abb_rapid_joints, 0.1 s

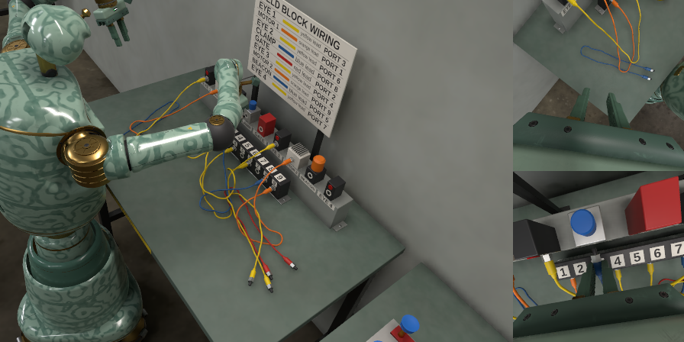R joints 104 21 -93 76 113 -98 86, 619 -105 984, 24 0 -97, 1 -100 0, 13. L joints 110 77 -73 118 150 -115 21, 412 311 1115, 16 -30 -94, -89 -45 -1, 32. Torso joints 286. Base. Camera -125 -1019 1937, 49 51 -71, 79 -60 12
T_ROB_R: MoveAbsJ [104.0,20.9,-93.1,76.4,112.7,-97.9,85.6], vmax, fine, tool0;
T_ROB_R: g_MoveTo 12.8;
T_ROB_L: MoveAbsJ [110.3,77.1,-72.7,118.5,150.0,-114.8,21.3], vmax, fine, tool0;
T_ROB_L: g_MoveTo 31.6;
Set_torso [286.0];
Set_base [0.0,0.0,0.0];

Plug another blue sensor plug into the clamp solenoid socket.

T_ROB_R: MoveAbsJ [103.6,19.5,-92.7,73.0,112.4,-97.8,83.8], vmax, fine, tool0;
T_ROB_R: g_MoveTo 0.0;
Set_base [0.1,0.0,0.0];
